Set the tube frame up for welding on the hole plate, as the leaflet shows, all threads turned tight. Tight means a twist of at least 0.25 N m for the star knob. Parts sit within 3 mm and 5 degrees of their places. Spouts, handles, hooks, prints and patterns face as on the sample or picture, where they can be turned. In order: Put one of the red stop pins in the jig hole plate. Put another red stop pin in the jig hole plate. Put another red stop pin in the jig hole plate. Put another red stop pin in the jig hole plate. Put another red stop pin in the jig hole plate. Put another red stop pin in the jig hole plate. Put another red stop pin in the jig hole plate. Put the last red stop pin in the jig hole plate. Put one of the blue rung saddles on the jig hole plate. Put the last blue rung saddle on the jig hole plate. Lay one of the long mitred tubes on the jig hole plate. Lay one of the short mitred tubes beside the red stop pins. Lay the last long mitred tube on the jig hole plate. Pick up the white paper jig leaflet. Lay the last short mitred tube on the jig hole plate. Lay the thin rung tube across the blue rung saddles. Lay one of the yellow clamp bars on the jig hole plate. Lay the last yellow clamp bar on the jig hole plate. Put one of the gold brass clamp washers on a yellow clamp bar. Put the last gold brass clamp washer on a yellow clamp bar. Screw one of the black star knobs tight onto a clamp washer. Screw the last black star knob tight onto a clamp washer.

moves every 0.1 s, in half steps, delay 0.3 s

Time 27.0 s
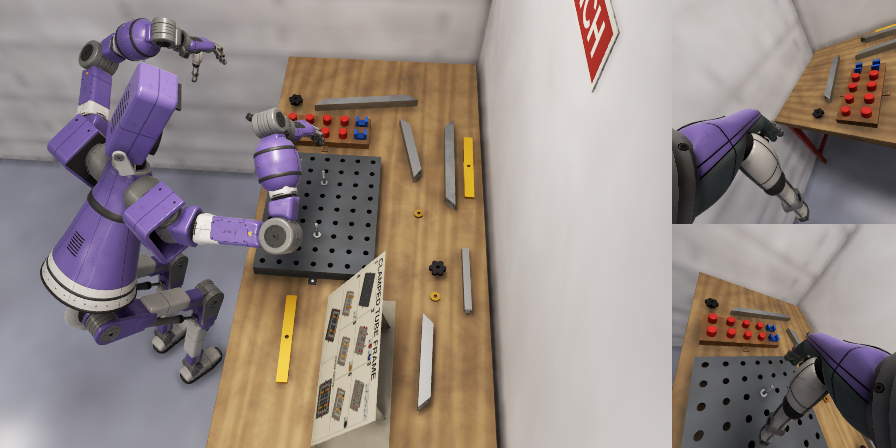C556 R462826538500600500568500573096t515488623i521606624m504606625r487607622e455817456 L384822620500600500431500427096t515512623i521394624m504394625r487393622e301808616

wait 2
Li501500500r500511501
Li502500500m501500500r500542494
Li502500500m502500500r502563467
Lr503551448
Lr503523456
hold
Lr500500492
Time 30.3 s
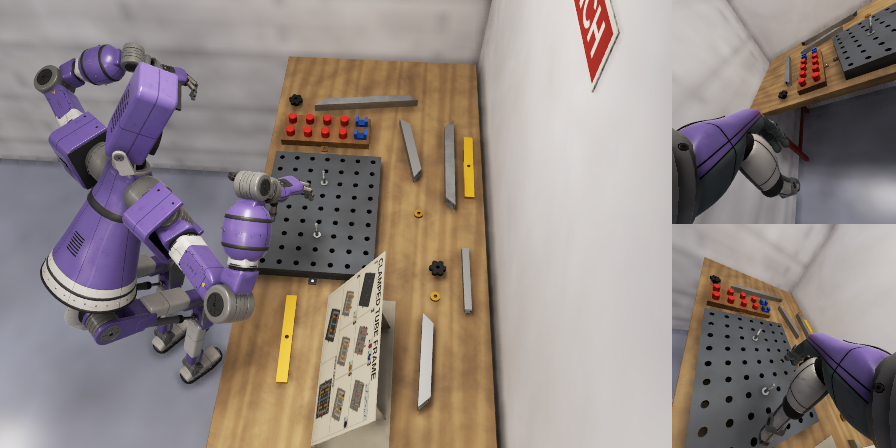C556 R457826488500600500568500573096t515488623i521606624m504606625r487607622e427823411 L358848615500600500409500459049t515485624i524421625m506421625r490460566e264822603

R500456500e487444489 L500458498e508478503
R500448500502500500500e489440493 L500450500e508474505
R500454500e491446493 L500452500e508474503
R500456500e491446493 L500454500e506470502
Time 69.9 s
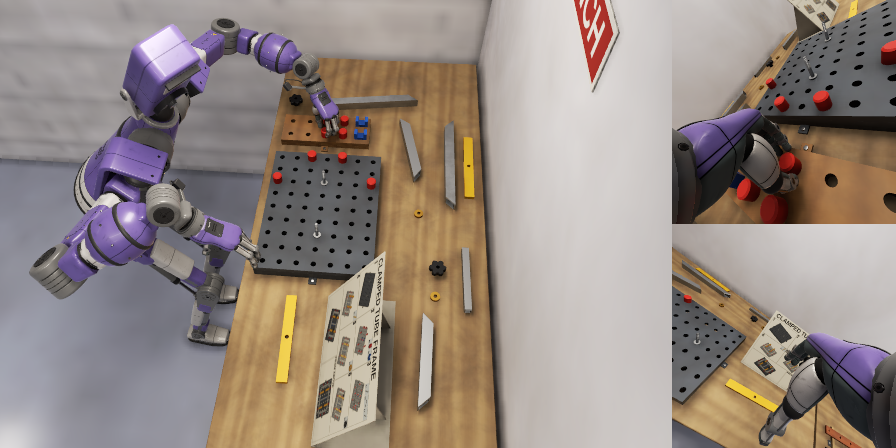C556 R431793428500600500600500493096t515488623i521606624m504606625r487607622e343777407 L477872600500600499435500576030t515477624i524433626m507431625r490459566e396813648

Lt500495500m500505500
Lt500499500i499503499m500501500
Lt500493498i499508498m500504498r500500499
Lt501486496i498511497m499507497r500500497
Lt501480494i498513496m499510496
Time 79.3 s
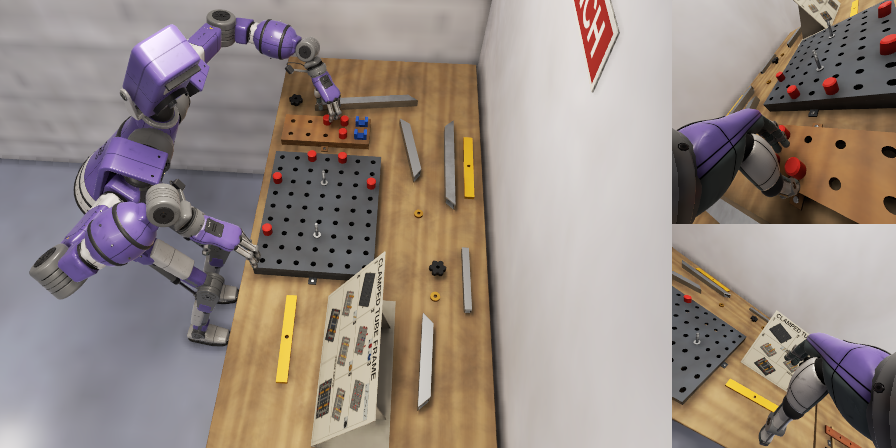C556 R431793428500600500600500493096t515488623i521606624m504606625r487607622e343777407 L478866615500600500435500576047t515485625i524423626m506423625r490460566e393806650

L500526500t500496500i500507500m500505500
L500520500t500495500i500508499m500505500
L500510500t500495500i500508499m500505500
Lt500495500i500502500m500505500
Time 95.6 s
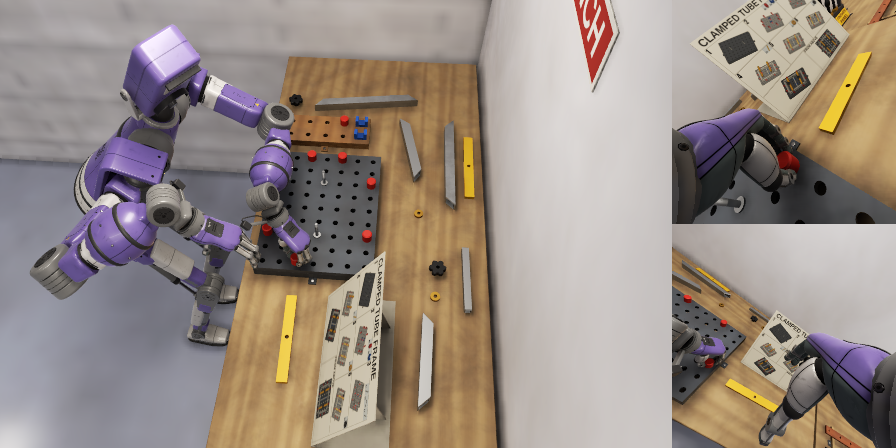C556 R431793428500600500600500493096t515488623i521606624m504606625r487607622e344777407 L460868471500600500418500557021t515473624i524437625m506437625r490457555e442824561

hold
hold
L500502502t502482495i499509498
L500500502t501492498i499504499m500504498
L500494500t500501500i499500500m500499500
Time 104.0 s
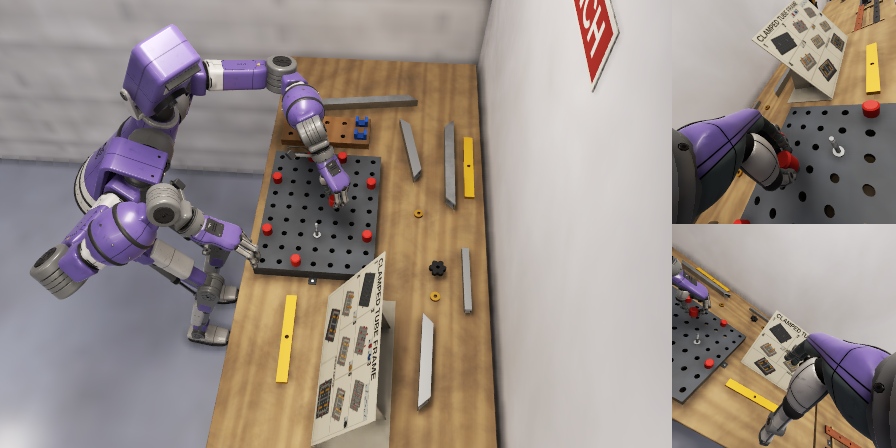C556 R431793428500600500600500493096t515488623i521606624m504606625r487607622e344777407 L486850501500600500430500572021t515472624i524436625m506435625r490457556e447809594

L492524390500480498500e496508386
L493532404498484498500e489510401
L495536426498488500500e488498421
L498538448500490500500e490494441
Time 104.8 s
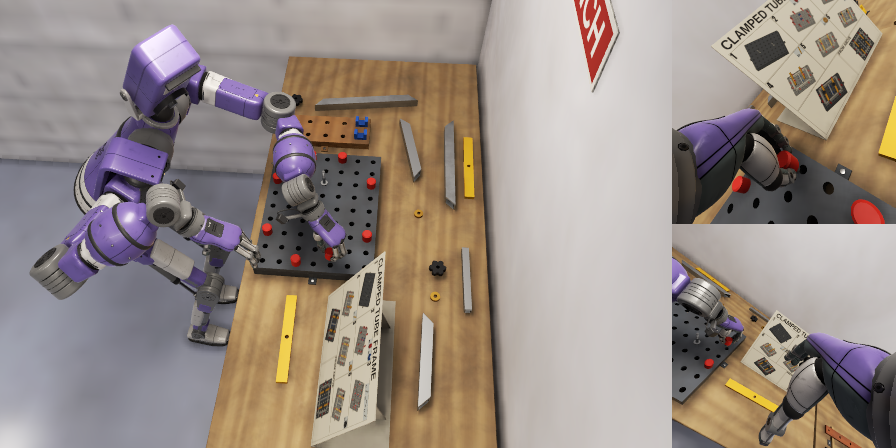C556 R431793428500600500600500493096t515488623i521606624m504606625r487607622e344778407 L484861469500600501417500556021t515472624i524436625m506435625r490457556e446810556

hold
L498500500
Lt500482495i498509497r500499500
hold
L500502500
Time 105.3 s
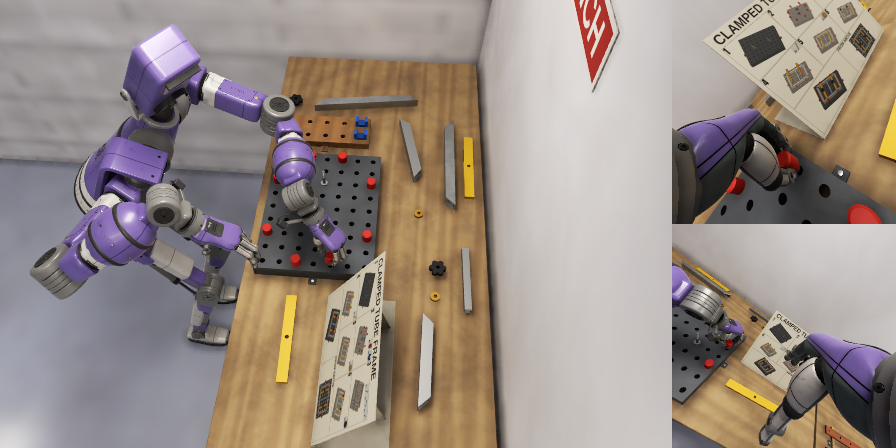C556 R431793428500600500600500493096t515488623i521606624m504606625r487607622e344777407 L484862469500600500417500556021t515472624i524436625m506435625r490457556e446810556

L500508500
L500510500
L500512500
L500510500
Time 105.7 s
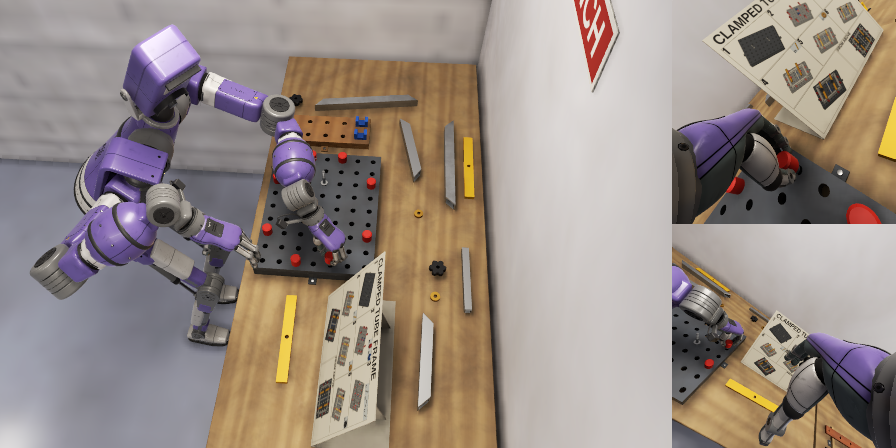C556 R431793428500600500600500493096t515488623i521606624m504606625r487607622e344777407 L484863469500600500417500556021t514472624i523436625m506436625r490456556e446811556

L498512500
L500512500
L500512500
L500510500
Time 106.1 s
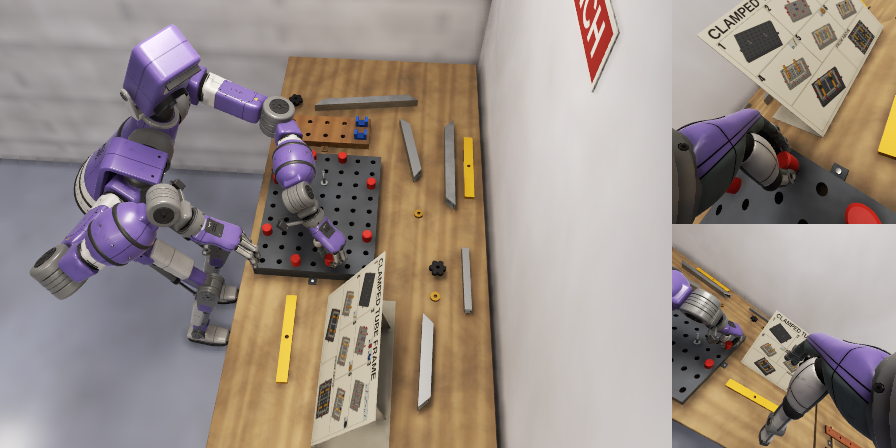C556 R431793428500600500600500493096t515488623i521606624m504606625r487607622e344777407 L484865469500600500417500556021t514472624i523436625m506436625r490456556e445812556

L500510500
L500512500
L500512500t502481494m499509497
hold
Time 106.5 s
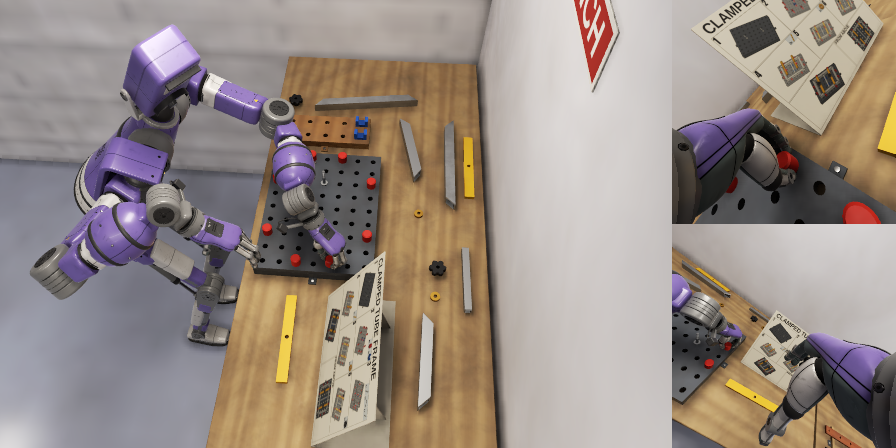C556 R431793428500600500600500493096t515488623i521606624m504606625r487607622e344777407 L484868469500600500417500556021t514472624i523436625m506436625r490456556e445814556

hold
hold
Lt501488497i499505498m500506498
L500500502t500498500i500501500m500501500
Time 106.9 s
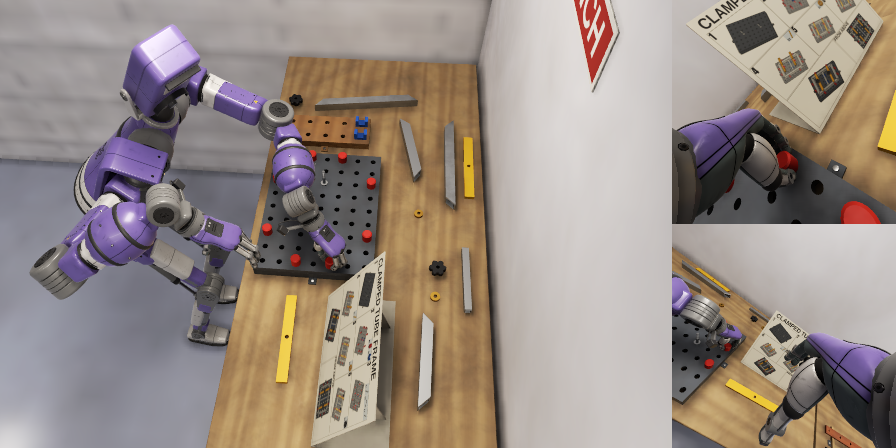C556 R431792428500600500600500493096t515488623i521606624m504606625r487607622e344777407 L484869469500600500418500557021t514472624i523436625m506436625r490456556e444814556

L500494502t500501500i500499500m500499500
L500484502t500501500i500499500m500499500
L505472510t500502500i500498500m500498500
L510460523t500502500i500498500m500498500
L517454543t500507500i500493500m500492500r500501503
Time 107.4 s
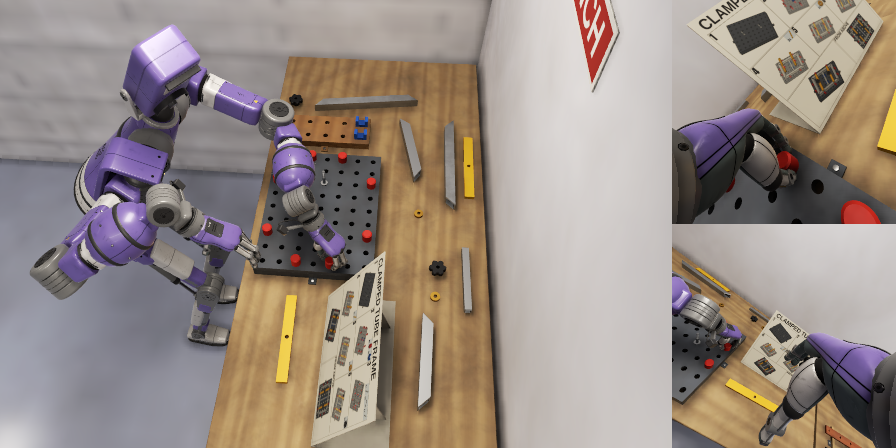C556 R431793428500600500600500493096t515488623i521606624m504606625r487607622e344777407 L484868469500600500417500556025t514474624i524434625m505434626r490456556e445814556

L524452558t501512500i500487500m500488500r500503506e516472561
L529454574t501516500i500484500m501484499r500503507e517470569
L532462586t501511500r500502506e512478579
L533476598t500506500i500494500r500500504e506488588
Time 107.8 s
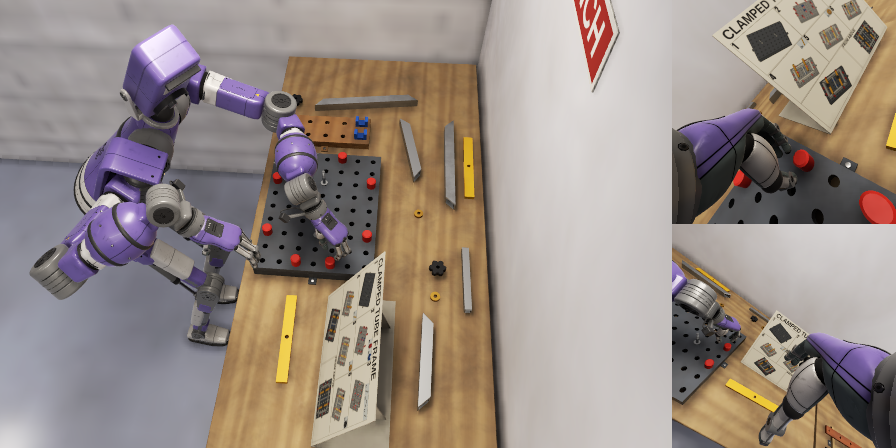C556 R431793428500600500600500493096t515488623i521606624m504606625r487607622e344777407 L488858478500600500417500556044t515483624i524424625m506424626r490459560e448810564

L534488606m500498500r500500503e499494594
L534494610e493496593
L534496612e487496593
L530498614500498500500e483496591
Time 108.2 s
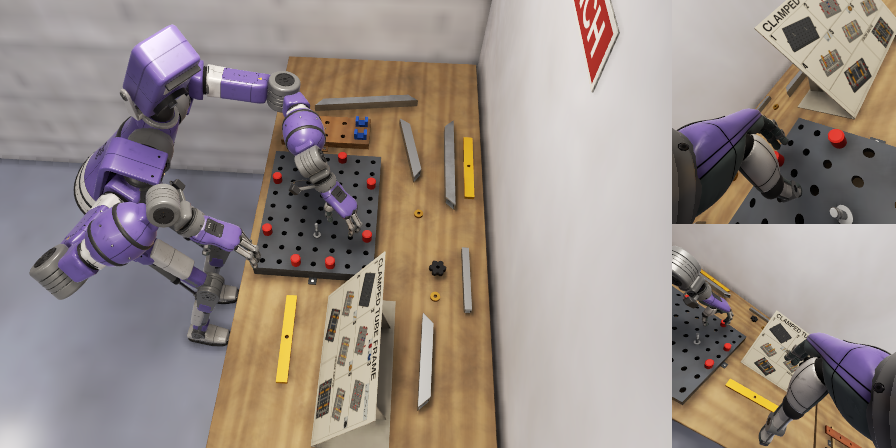C556 R431793428500600500600500493096t515488623i521606624m504606625r487607622e344777407 L495853499500600500417500556061t515492624i524415625m506415625r490460565e449806582

L528498616500494500500
L524496615500486500500
L522496615500480502500
L520496617500478502500
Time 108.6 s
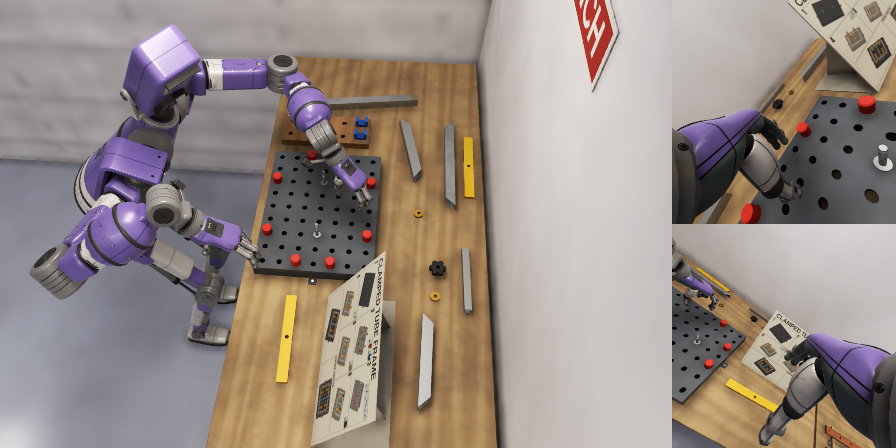C556 R431793428500600500600500493096t515488623i521606624m504606625r487607622e344778407 L500853519501600500417501555062t515492624i524415625m506415625r490460566e445806600

L518498617500478502500e465490569
L514500613502478500500e463488565
L514500615502476500500e460490561
L510506618500476500500e456498559
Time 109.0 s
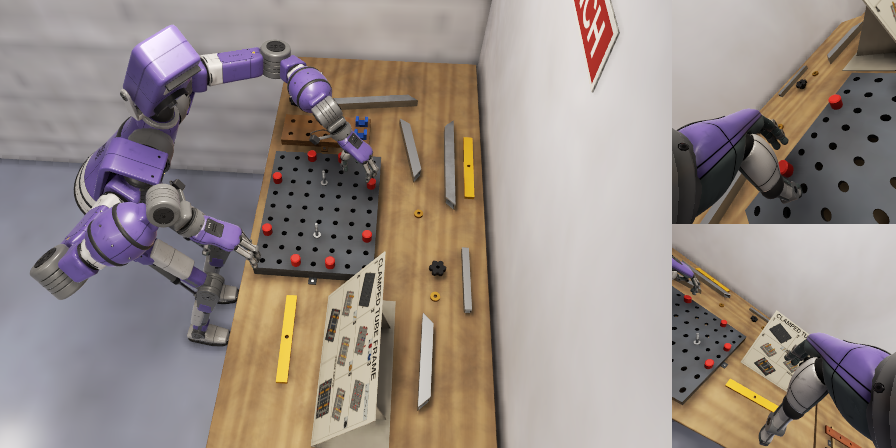C556 R431793428500600500600500493096t515488623i521606624m504606625r487607622e344777407 L504852543500600500409500542062t515492624i524415625m506415625r490460566e439805616

L508508614500478500500e456496555
L506514616500478500500e456496551
L504522614500478500500
L500530608500480500500
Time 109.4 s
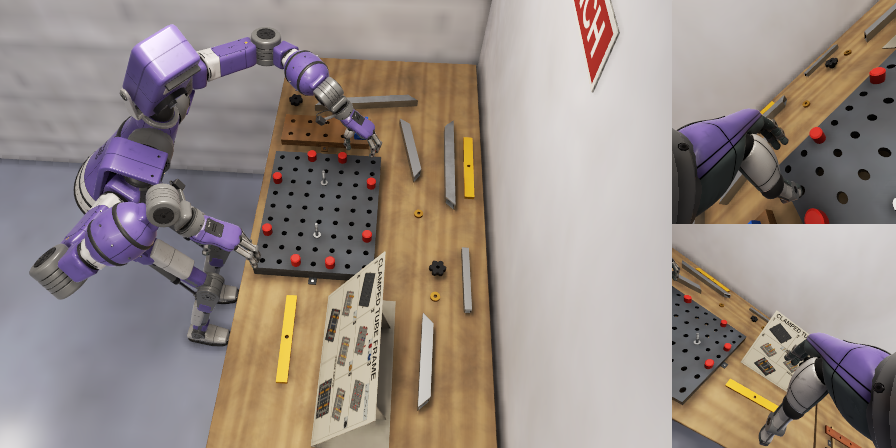C556 R431793428500600500600500493096t515488623i521606624m504606625r487607622e344777407 L507853567500600500404500527062t515492624i524415625m506415625r490460566e430804628

L497538600502482500500
L499538576500486500500
L500538554500488500500
L498532532
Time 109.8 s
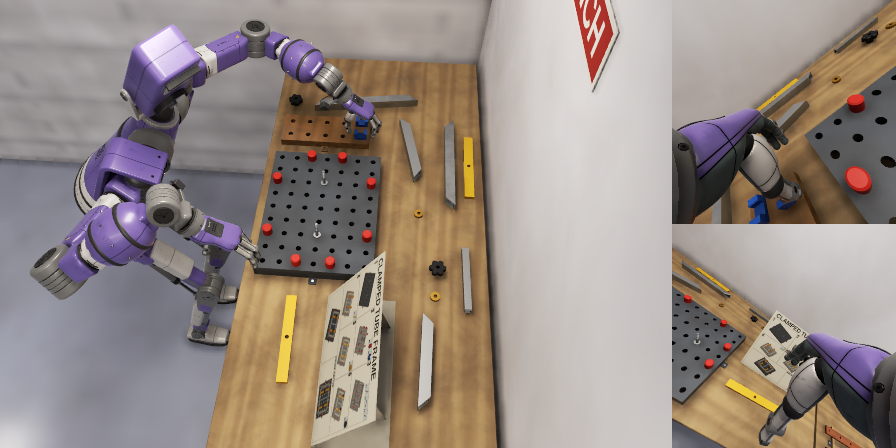C556 R431793428500600500600500493096t515488623i521606624m504606625r487607622e344778407 L507858589500600500401500513062t515492624i524415625m506415625r490460566e421805636

L499524516
L498514504
hold
hold
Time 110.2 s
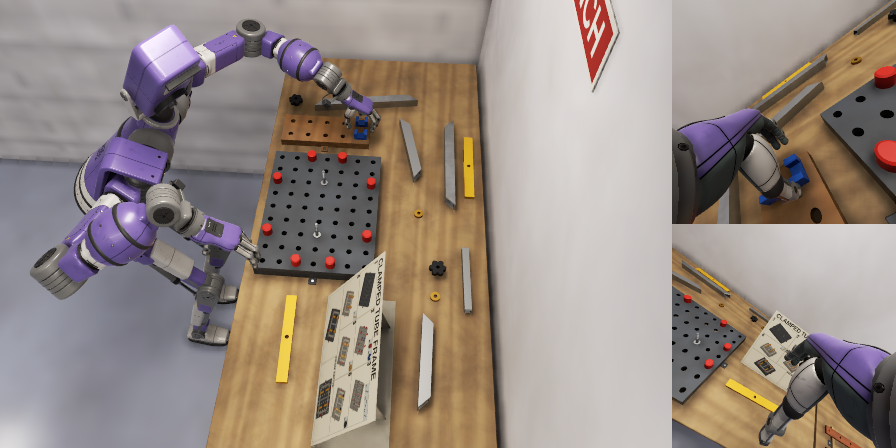C556 R431793428500600500600500493096t515488623i521606624m504606625r487607622e344778407 L507865598500600500400500507062t515492624i524415625m506415625r490460566e418806638

hold
L502508500t500495500i500505500m500505500
L502516500
L500526498t500495500i500505500m500505500
L500528500t500496500i500505500m500505500
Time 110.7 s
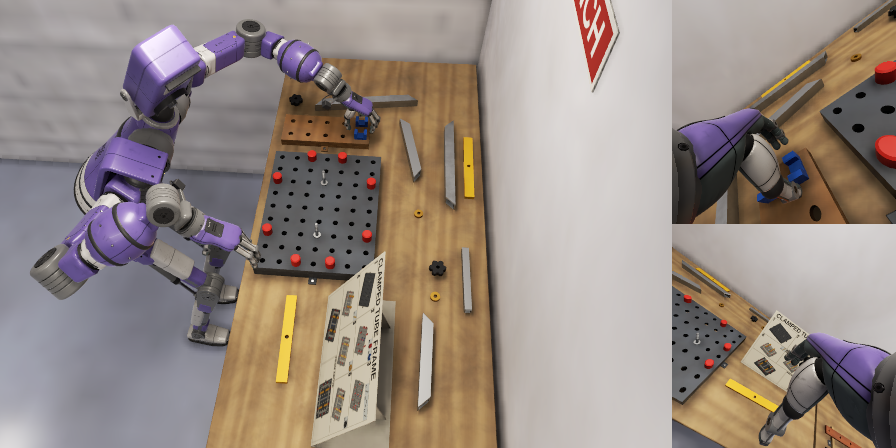C556 R431793428500600500600500493096t515488623i521606624m504606625r487607622e344778407 L507866598500600500400500508060t515491624i524416625m506416625r490460566e418807638

L500526500500498500500t500496500i500505500m500505500
L500518500t500496500i500505500m500505500
Lt500496500i500505500m500505500
L500502500t500496500i500505500m500505500
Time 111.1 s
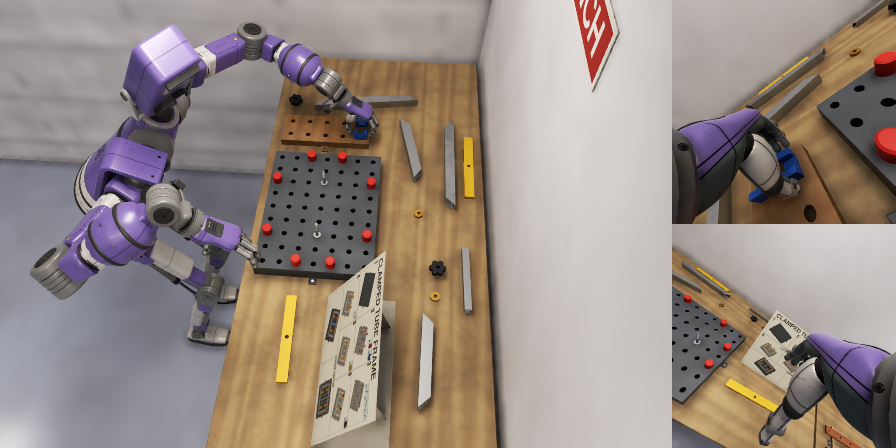C556 R431793428500600500600500493096t515488623i521606624m504606625r487607622e344778407 L507871597500600500400500507047t515485624i524423625m506423625r490460566e419809637

Lt500496500i500505500m500505500
Lt500499500i500501500m500501500
Lt500493499i500503499m500503499r500500499
Lt501486497i499507498m500506498r500500497
Lt501482496i499509498m500508497
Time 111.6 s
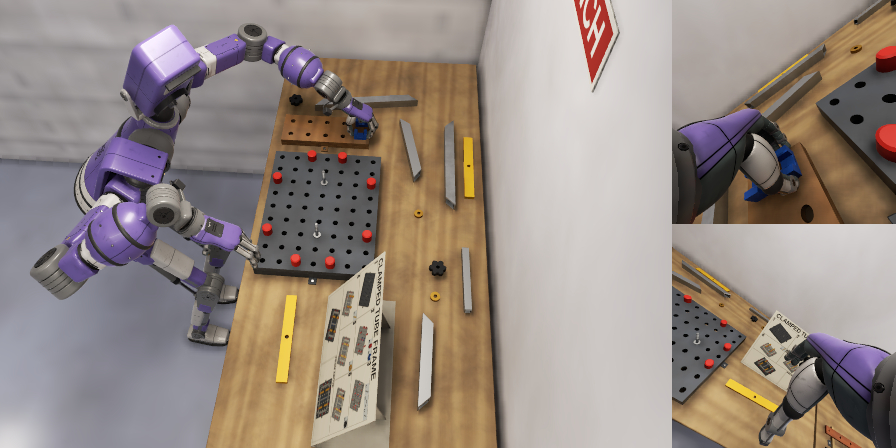C556 R431793428500600500600500493096t515488623i521606624m504606625r487607622e344778407 L507872597500600500400500507039t515481625i524427626m506427626r490460566e419810637

Lr500500497
L500492500i499510498m500509497r500500497
L500484500e502486502
L500466500r500500497
L498452498500502500500
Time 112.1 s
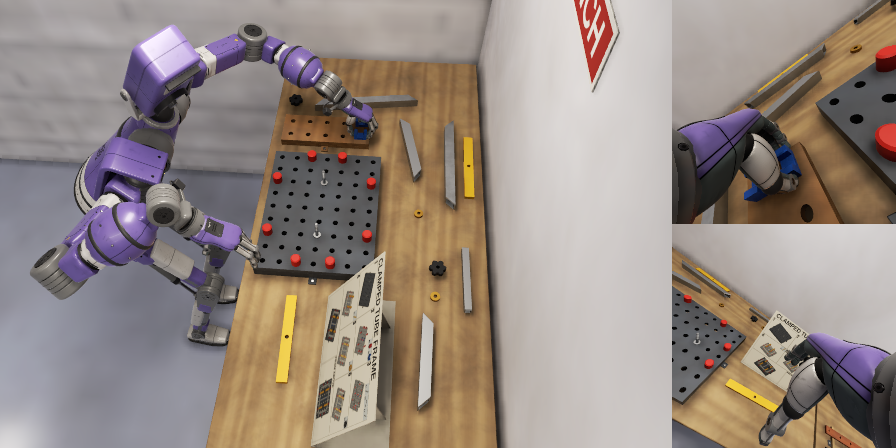C556 R431793428500600500600500493096t515488623i521606624m504606625r487607622e344778407 L507872597500600500400500507037t515480624i524428625m507427625r490460562e419809637

L489444491500508500500t502483496r500499497
L478440479500516500500
L459442461500526502500
L446442446500538502500m499509498r500499499
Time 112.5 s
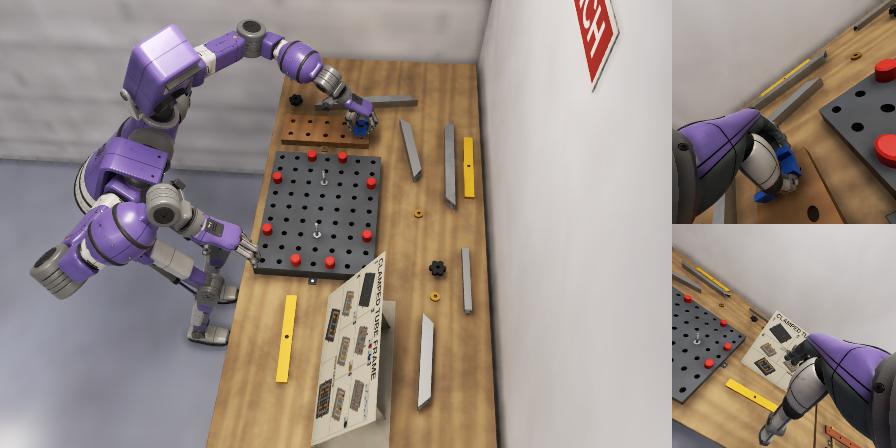C556 R431793428500600500600500493096t515488623i521606624m504606625r487607622e344777407 L505862596500600500401500510037t515480624i524428625m507428625r490459558e418806639

L435448429500548500500
L428452419500554500500
L427460409500558500500r500499499
L429464403500562502500e510490495
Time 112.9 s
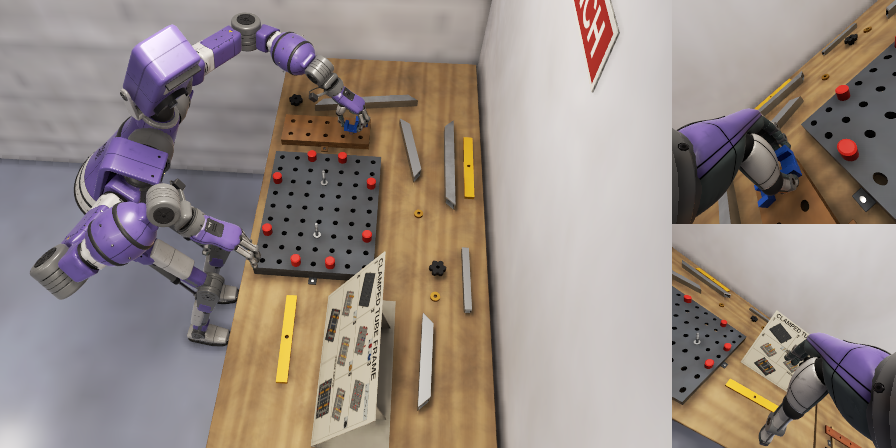C556 R431793428500600500600500493096t515488623i521606624m504606625r487607622e344777407 L494851584500600500407500537037t515480624i524428625m506428625r490458557e414802642

L433472399500562502500e523490486
L439476400498560502500e532496478
L445480400498558502500e544500467
L453480401498556500500e549500460
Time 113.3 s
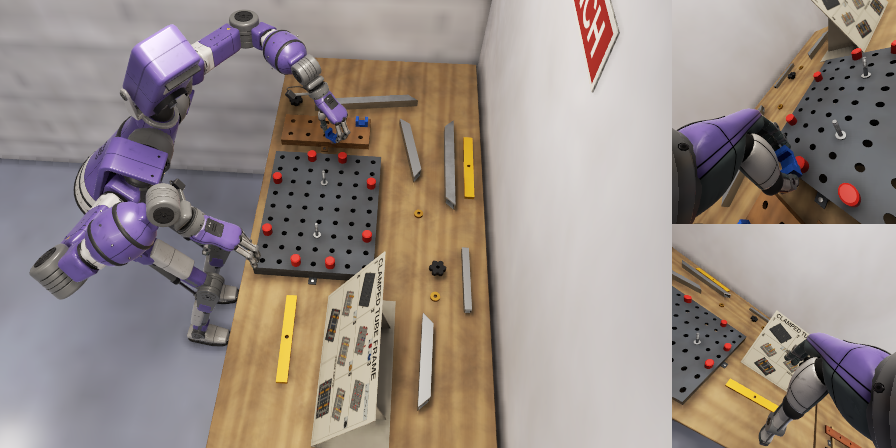C556 R431792428500600500600500493096t515488623i521606624m504606625r487607622e344777407 L481845567501600501428500569037t516480624i524428625m506428625r490457556e416800641

L461492411500550500500
L468506420500544500500
L472528422500542502500
L472544416498544502500
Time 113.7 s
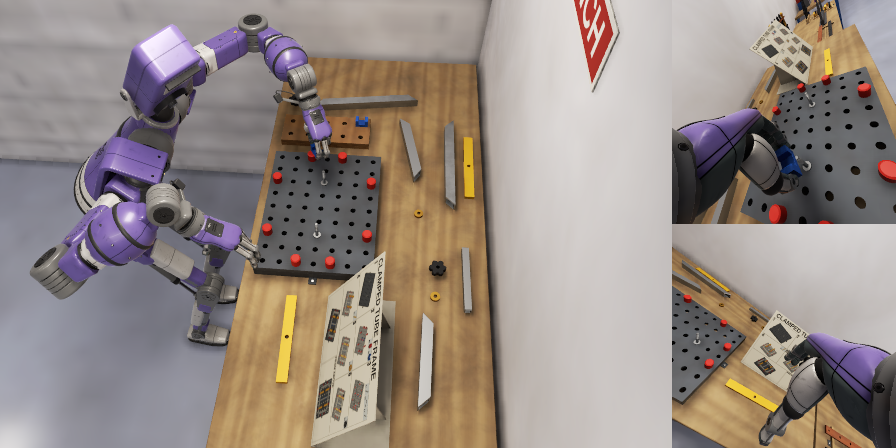C556 R431793428500600500600500493096t515488623i521606624m504606625r487607622e344778407 L471842547501600501459500591037t516480624i524428625m506428625r490457556e425800633

L476554416498542500500
L478560417500542500500
L485558437500532500500t500483496e530528444
L489552455500522500500
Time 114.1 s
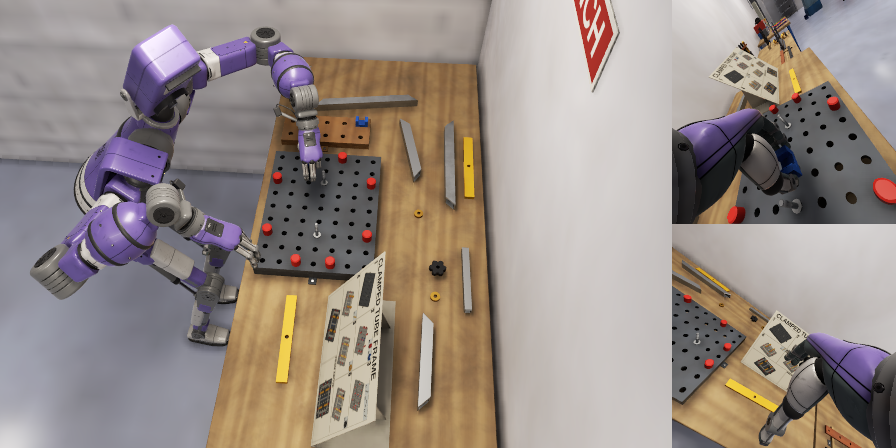C556 R431793428500600500600500493096t515488623i521606624m504606625r487607622e344778407 L466850531500600500489500599037t516480624i524428625m506428625r490457556e435806622

L494536478500512500500
L497524490
L500512498
hold
